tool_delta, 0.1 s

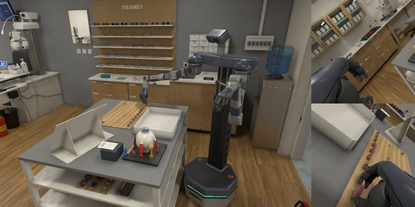R -115 785 1982, 5 100 -1, -28 0 -96, 24, tips 15 27 124, 24 67 125, 6 65 125, -10 40 66, -21 39 60. L 375 517 1165, -27 92 -28, 59 39 71, 39, tips 15 -20 124, 24 -74 125, 6 -73 125, -10 -40 66, -22 -39 59. Base. Camera 1688, -1 38 93, 100 2 0

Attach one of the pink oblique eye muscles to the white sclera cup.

R500500500500500500492t500504500i500497500m500495500l499500499 L500500500500500500501t500500500i500500500m500499500r500500500l500499500 B500500500
